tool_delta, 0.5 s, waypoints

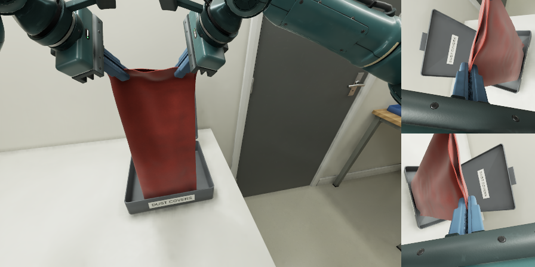R -46 110 412, -54 67 51, -15 -67 73, 3. L -168 109 389, 28 68 67, 15 66 -73, 3. Base. Head -11 34. Camera 1390, 0 57 82, 100 0 0

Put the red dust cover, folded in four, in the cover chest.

R420498674494501497498 L421501675505500504497 B500500500 E499501
